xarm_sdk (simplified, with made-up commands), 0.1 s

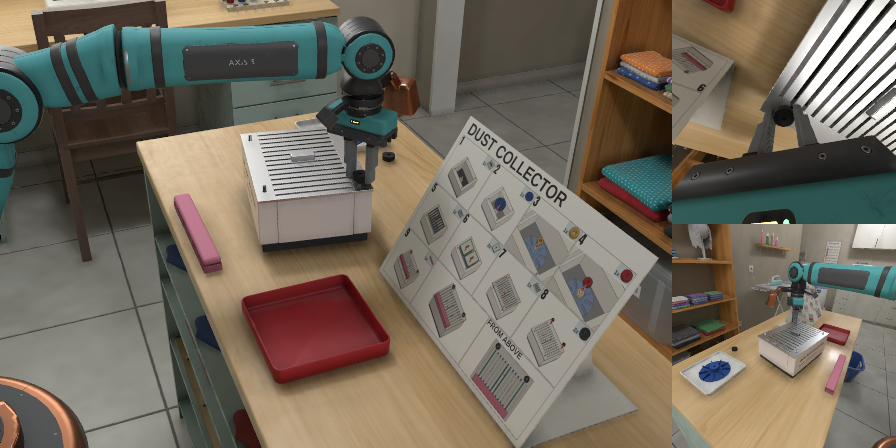R 723 -445 132, 0 0 -100, -24 97 0, 26. Camera -144 -1240 775, 60 59 -54, 70 -71 1
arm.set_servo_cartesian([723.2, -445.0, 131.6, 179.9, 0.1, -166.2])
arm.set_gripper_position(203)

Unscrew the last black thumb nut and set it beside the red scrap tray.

arm.set_servo_cartesian([722.9, -444.6, 131.8, 179.8, 0.1, -131.7])
arm.set_gripper_position(0)
